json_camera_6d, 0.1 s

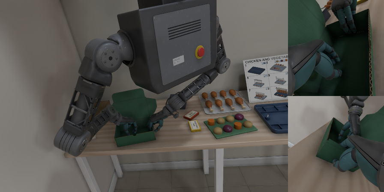R 72 213 1068, -3 89 45, -100 -6 7, 6, tips 16 47 119, 24 67 126, 7 70 127, -10 42 52. L -79 233 1106, 18 89 42, -76 40 -51, 23, tips 15 -28 124, 24 -65 126, 6 -66 125, -10 -40 66. Base. Camera 680, -18 -89 -42
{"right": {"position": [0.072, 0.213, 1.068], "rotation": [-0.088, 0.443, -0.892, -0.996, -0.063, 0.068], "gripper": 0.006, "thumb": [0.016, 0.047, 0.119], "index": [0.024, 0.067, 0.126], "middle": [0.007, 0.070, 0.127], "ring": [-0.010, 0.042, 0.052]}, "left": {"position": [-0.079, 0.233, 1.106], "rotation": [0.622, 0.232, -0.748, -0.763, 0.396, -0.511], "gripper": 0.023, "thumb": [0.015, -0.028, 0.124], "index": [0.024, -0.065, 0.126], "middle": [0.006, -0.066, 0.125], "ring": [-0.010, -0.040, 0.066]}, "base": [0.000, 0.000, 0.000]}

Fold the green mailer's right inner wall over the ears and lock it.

{"right": {"position": [0.078, 0.222, 1.069], "rotation": [-0.072, 0.447, -0.892, -0.997, -0.018, 0.071], "gripper": 0.000, "thumb": [0.016, 0.050, 0.119], "index": [0.022, 0.055, 0.123], "middle": [0.006, 0.054, 0.122], "ring": [-0.010, 0.043, 0.056]}, "left": {"position": [-0.078, 0.234, 1.106], "rotation": [0.621, 0.231, -0.749, -0.763, 0.396, -0.511], "gripper": 0.025, "thumb": [0.015, -0.027, 0.124], "index": [0.024, -0.067, 0.126], "middle": [0.006, -0.066, 0.125], "ring": [-0.010, -0.040, 0.066]}, "base": [0.000, 0.000, 0.000]}
